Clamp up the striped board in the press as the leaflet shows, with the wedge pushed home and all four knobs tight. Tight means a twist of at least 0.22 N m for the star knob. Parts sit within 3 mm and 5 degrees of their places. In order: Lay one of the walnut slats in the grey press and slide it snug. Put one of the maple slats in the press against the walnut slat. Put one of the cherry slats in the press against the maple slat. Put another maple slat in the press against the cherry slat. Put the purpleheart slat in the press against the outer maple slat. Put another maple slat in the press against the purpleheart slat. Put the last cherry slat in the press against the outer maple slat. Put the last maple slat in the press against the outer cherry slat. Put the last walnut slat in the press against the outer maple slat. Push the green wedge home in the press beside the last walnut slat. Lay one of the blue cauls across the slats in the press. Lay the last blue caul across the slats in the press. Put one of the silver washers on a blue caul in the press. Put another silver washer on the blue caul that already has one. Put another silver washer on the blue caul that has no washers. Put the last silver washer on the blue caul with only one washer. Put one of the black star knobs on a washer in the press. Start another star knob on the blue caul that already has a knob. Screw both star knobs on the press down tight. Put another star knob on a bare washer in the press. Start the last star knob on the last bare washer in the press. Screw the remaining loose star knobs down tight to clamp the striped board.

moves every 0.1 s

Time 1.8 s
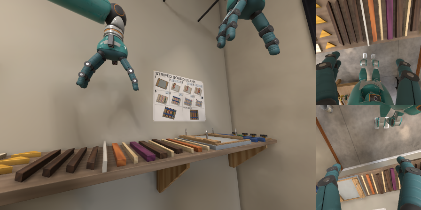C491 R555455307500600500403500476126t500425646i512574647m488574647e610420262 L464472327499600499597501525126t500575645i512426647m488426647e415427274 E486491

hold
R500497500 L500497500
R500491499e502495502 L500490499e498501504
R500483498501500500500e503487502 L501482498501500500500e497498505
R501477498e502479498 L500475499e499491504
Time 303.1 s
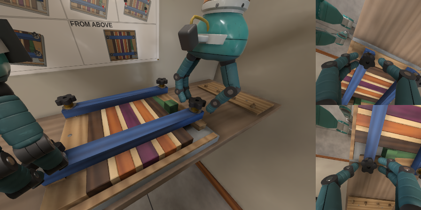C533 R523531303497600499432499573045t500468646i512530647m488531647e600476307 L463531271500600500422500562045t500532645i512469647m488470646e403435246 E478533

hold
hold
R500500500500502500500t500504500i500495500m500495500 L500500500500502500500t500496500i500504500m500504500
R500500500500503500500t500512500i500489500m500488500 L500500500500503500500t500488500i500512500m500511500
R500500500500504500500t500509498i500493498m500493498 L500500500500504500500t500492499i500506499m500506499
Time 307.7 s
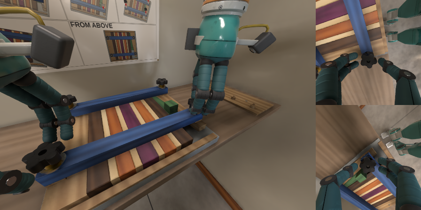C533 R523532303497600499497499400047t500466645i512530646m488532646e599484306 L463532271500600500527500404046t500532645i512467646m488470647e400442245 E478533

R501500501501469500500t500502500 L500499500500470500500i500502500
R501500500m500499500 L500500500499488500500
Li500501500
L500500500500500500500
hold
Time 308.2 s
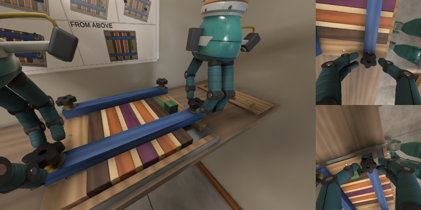C533 R524532303497600499524500403045t500468645i512530646m488531646e599483306 L463532271500600500552500415046t500532645i512469647m488470647e400442245 E478533

Rt500504500i500496500m500496500 Lt500496500i500504500m500504500
Rt500512500i500488500m500488500 Lt500488500i500512500m500512500
Rt500512500 Lt500488500i500512500m500512500
Rt500504499i500497499m500497499 Lt500492498i500507499m500507499
Rt500513495i500491497m500491497 Lt500482492i500511495m500511495
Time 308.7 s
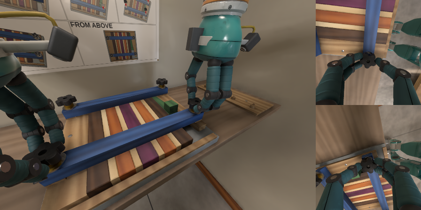C533 R523532303497600499523500403027t500477646i512521647m488521646e599483306 L463532270500600500552500414028t500524646i512480647m488479647e400442246 E478533

Rt500523490i500484494m500485494 Lt500471485i500518491m500520491
Rt500529486i500479492m500480492 L499500501500501500500t500473486m500518492
R500499499500505500500t500529485i500480492m500481492 L499499501501506500500t500472486i500518492m500516494
R500499499499513500500t500529485i500481492m500479492 L498499501501512500500t500470485i500522492m500519493
R500499499499523500500t500527487i500481493m500481493 L498498501500523500500m500520493
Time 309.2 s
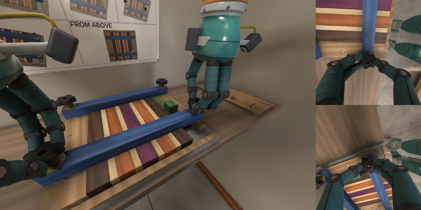C533 R523532303497600499515500401019t500480644i512517645m488517645e599483306 L463532270500600500544500410020t500519643i512483644m488483644e400442245 E478533

R500499499499533500500t500526488i500482493e501499500 L498498501500532501500e500498500
R500499499499537500500t500525488i500483493m500482493 L498499501501536501500
R500499499499538500500t500524489i500484494m500483494 L498499501501537500500t500473487i500520492m500518493
R500499499498538500500t500523490 L499499501500538500500t500474488i500519492m500517493
R500499499498538500500i500485494m500484494 L499499501500538500500t500475489i500518493m500516494e500499500
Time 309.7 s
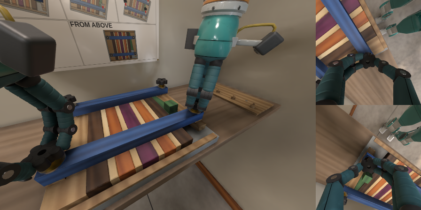C533 R524532303497600499453498412020t500480644i512517645m488518645e599484305 L463532270500600500483500401020t500520644i512483645m488483645e399443245 E478533

R499499499498538500500t500522491 L499499501500538500500t500476489i500517493
R499499499499536500500i500486495 L499499501501536501500t500477490m500515494
R499499499499523500500t500522491m500484494 L499499501501523501500t500478490i500517493
Rt500521491 L500499501500510500500m500514495
R499500499500503500500
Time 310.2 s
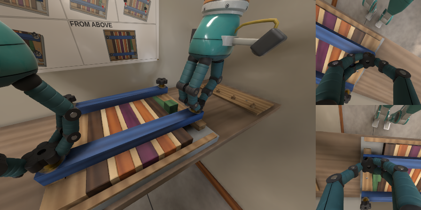C533 R524532303497600499418497442020t500480644i512517645m488518645e599485305 L463531270500600500441500419021t500520644i512482645m488483645e399443246 E478533

Ri500488495m500485494 Lt500478491i500516494m500513495
Rt500520492m500486495
Lt500479491
Rt500519492
hold
L500499501500504500500
L500499501500513500500
L500499501501524500500
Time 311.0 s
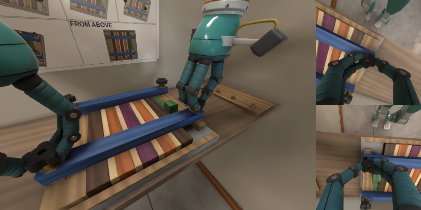C533 R524532303497600500418497442020t500480644i512517645m488518646e599485305 L463531270500600499436500423021t500520644i512482646m488483645e399443246 E478533

L500499500501531500500t500480492i500515494m500512496e500498499
L500499500501532500500
L500500500500522500500
hold
hold
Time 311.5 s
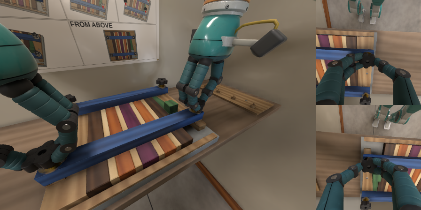C533 R524532303497600500418498442020t500480644i512517645m488518645e599485305 L463532270500600500412500453021t500520644i512481646m488483645e399443245 E478533

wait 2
Rt500510497i500494498m500493498 Lt500490496i500509497m500506498
R499499500t500501500i500499500m500499500 L500499500t500501500i500501500m500501500
Rt500499500i500501500m500501500 Lt500501500i500499500m500499500
Rt500498500i500503500m500503500 Lt500502500i500497500m500497500
R499500500t500497500i500504500m500504500 Lt500502500i500496500m500496500
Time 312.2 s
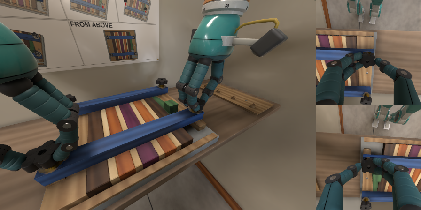C533 R524532303497600499418497443026t500476645i512519646m488520646e599485305 L463531271500600500411500454027t500524645i512478646m488481646e399443245 E478533

Rt500492500i500511500m500509500 L501500499t500507500i500492500m500489500
Rt500482500i500522500m500519500 Lt500517500i500482500m500479500
Rt500485500i500521500m500515501 Lt500514500i500485500m500478500
Rt500492500i500511500 Li500491500m500488500
Rt500499500i500502500 Lm500498500
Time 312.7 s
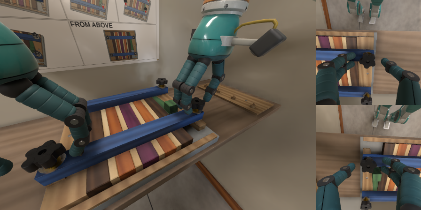C533 R523532303497600499417497444061t500460645i512540646m488537647e599485305 L463531270500600500411500455061t500539645i512462646m488460646e399443245 E478533

R500495500m500501500 L500496500t500500501m500502501
R500486500 L500488500
R504480501500492500500 L498481498500494500500
R509480502500478500500 L494479495500483500500
R515483503500465499500 L491482491500470500500e493484485
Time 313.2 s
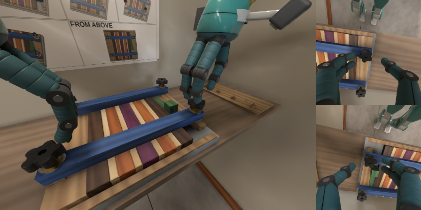C533 R526524304497600499431497427060t500461645i512539646m488538647e600481306 L462524269500600500420500440060t500539646i512462646m488462647e398439242 E478533

R519487504501456499500 L488488489500459500500e491486483
R521491505501451499500 L486492487499454500500e490490482
R520493505500449499500 L486493487499453500500e489491482
R521493505500449500500 L485494487500452500500e490491481
R521493504501450500500 L485494487500453499500e490492479
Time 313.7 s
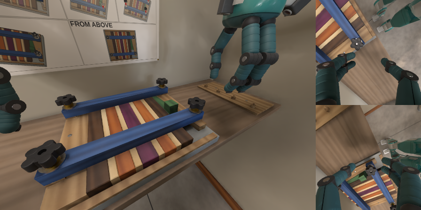C533 R537519306499600498516498401060t500461645i512539646m488538647e609474301 L454519262500600500493500400060t500539646i512462646m488462647e393433232 E478533

R521491505502449500500 L485492487500452499500e490492477
R521493505501449499500 L486494487499453500500e491494480
R521493505501449500500 L486494487499453500500e491494479
R521493505501450500500 L486493487499453500500e491493477
R521493505501449500500 L486494487499453500500e492495478
